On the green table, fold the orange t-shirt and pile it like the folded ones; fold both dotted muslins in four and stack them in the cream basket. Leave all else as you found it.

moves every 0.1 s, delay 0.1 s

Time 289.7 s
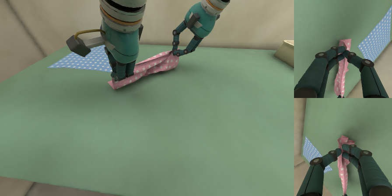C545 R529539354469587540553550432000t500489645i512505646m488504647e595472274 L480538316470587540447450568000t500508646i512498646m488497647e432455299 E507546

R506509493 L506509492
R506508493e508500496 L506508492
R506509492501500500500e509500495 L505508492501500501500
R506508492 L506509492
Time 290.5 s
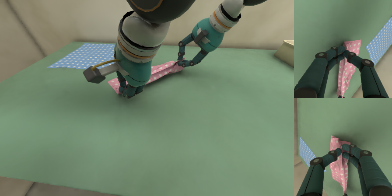C545 R534545348468586541552552432000t500489645i512505646m488504647e602474271 L485545309468585541448448568000t500508646i512498646m488497647e439461300 E507546

R507506492 L507506491
R507506491 L506505491
R507505491 L507505491
R507505491 L506505491e511503499
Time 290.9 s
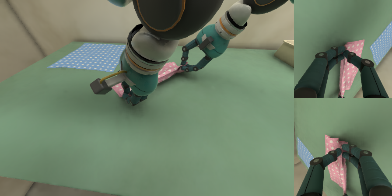C545 R537548343468585541552552433000t500489645i512505646m488504647e606475267 L488548305468585541448448568000t500508646i512498646m488497647e444465299 E507546

R507505492 L506505491
R506504492 L506504492
R506504493 L506504492
R506503493 L506503493
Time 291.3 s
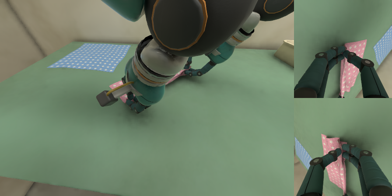C545 R540550340468585541552552433000t500489645i512505646m488504647e609475265 L491550302468585541448448568000t500508646i512498646m488497647e448466299 E507546

R505503493 L505502494
R505502494 L504502494
R504502495 L504502494
R504502496 L504502495
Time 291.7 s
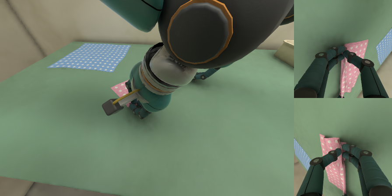C545 R542551337468585541552552433000t500489645i512505646m488504647e611476263 L493551299468585541448448568000t500508646i512498646m488497647e450467299 E507546

R503501496 L503501496
R503501496 L502501496
R502501497 L502501497
R502501498 L502501498
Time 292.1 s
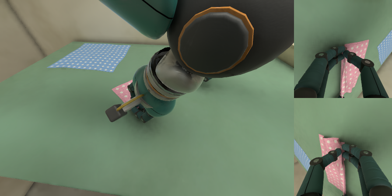C545 R544552335468585541552552433000t500489645i512505646m488504647e612476262 L495552297468585541448448568000t500508646i512498646m488497647e452468298 E507546

hold
L500500499
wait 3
Rt500512494i500493495m500492495 Lt500494496i500502498m500503497
Rt500496499i500509499m500509499 Lt500508499i500487500m500488499
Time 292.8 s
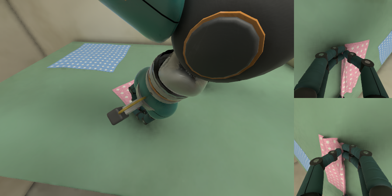C545 R544552335468585541552552433000t500489645i512505646m488504647e613476261 L495552297468585541448448568000t500508646i512498646m488497647e452469298 E507546

Rt500486500i500519500m500521500 Lt500518500i500479501m500480500
Rt500482502i500521501m500522501 Lt500520501i500477501m500477500
Rt500487502i500514501m500515501 Lt500512501i500486501m500485501
Lm500493500
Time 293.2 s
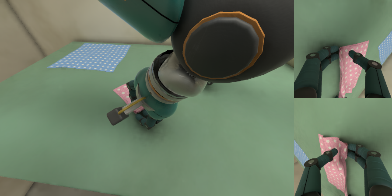C545 R544552335468585541552552433029t500475645i512522646m488522646e613476261 L495552297468585541448448568030t500525645i512479647m488478646e452469298 E507546

Rt500499500i500504501m500504501 Li500496500m500496500
Ri500504501m500504501 Li500496500
Rm500505501 Li500495500m500496501
Ri500505501 Li500495501m500496501
R501501499m500506501 Li500495501m500495502
R501501498i500506501 L501500499i500495501
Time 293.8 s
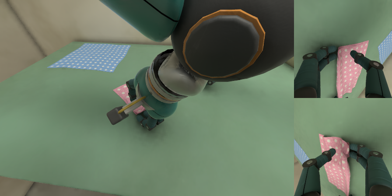C545 R544551335468585541552552433034t500473646i512524646m488524646e613475261 L495552297468585541448448568034t500527646i512476646m488476646e452469298 E507546

R502501498m500506501 Li500494501
R502501498 L502500498m500495501
R502500498 L502499498i500495501m500494501
R502500497m500505501 L502499498
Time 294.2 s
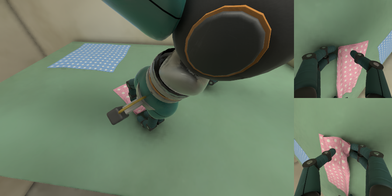C545 R545551335468585541552552433036t500473646i512526646m488526646e613475261 L495551296468585541448448568036t500527646i512474646m488475647e453468298 E507546

R502500497i500504501 L502499498
R502499497 L502499497i500498501
R502498497 L503498497
R503498496i500501500m500502500 L503497497i500500501m500499500
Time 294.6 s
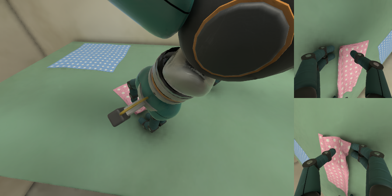C545 R545551333468585541552552433039t500473646i512529647m488529647e614474260 L496551295468585541448448568039t500527646i512471647m488471647e454468298 E507546

R504496495i500499500m500499500 L504496496i500502500m500501500
R504495495499500499500i500497500m500497500 L504495494499499500500i500503499m500503499
R504494495 L504494494499499499500i500503499m500503499
R504494495499500499500m500497500 L504494496499500499500
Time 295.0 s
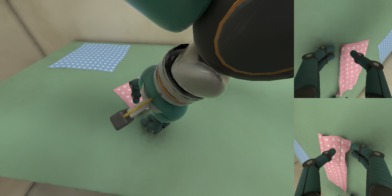C545 R547549332469586541553551432039t500473646i512528647m488529647e616473259 L498549293468586541447448568038t500527646i512472647m488471647e455468298 E507546

R502493497498500499500 L502493498498501499500
R501492499498500499500 L500492499498501498500m500501500
R501491500497501498500 L498491500497501498500
R502489499496502497500 L498490501496502498500
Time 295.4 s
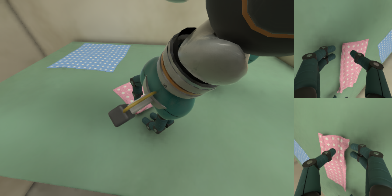C545 R548546330470587538553549431036t500473646i512527647m488526647e617470258 L499545292471588539447452569037t500527646i512474647m488473646e453465298 E507546

R503488499495503496500e496487506 L496488503495503497500
R503487499495504496500e495486507 L495487503495503496500
R503486499494504496500 L493486504494504495500
R503485499492505495500 L493485506493505495500
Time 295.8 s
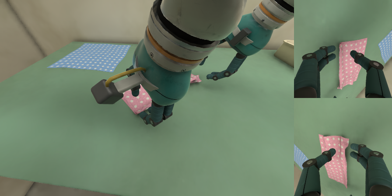C545 R549540329477591533552540425036t500473646i512527647m488526647e615465261 L497540293477591533448460575036t500527646i512474647m488474646e444461300 E507546

R504484500492506495500 L492484507492506495500
R504483499491507495500 L491483508491507495500
R504483499490507494500 L490483509490507495500e466485496
R503483500491506494500 L490483510490506495500e468486495
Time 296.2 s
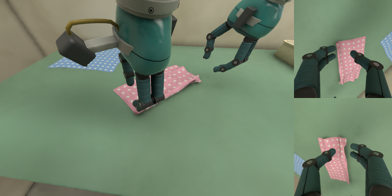C545 R551534329485596524548528417036t500473646i512527647m488526647e612461264 L494534295486596525452472583036t500527646i512474647m488474646e433457299 E507546

R503485500492506495500 L491485509492506495500
R502488499492505496500 L492489508493505496500
R502489500494504498500 L494490507494504498500
R501493500496503498500 L495492505496502499500
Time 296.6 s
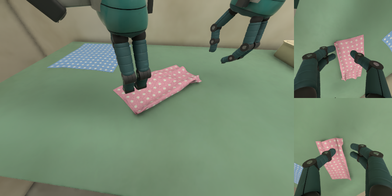C545 R553527328495599512542513410036t500473646i512527647m488526647e607456268 L490527299495599512459487590036t500527646i512474647m488474646e420452297 E507546

R501497500 L498496502498501499500
hold
R500500500
hold
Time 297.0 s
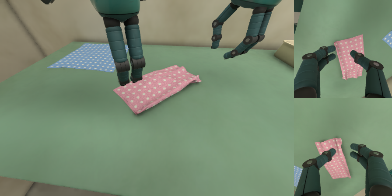C545 R553526328496600509540510409036t500473646i512527647m488526647e606455269 L489526300496600509460490591036t500527646i512474647m488474646e418452296 E507546

Rt500497500i500502500m500503500 L500500501t500503500i500497500m500497500
R499500498500502500500 L499500504500502500500
R499501496499504500500 L498501507500504500500i500498500
R499501495499507500500 L498501511499506499500
R497501493499508500500 L497501514499508499500
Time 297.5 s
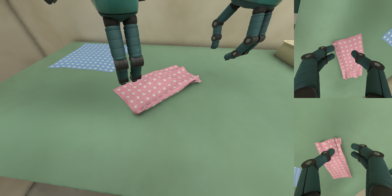C545 R553526327497600509536509407041t500470646i512528647m488529647e606455269 L488526302497600509464490593042t500530646i512471647m488471646e418452296 E507546

R496501491499510500500 L497501517499510499500
R495502490499512500500 L498502518499512499500
R493502489498514500500 L498502521499514499500
R491502489498515501500 L499503523499515499500
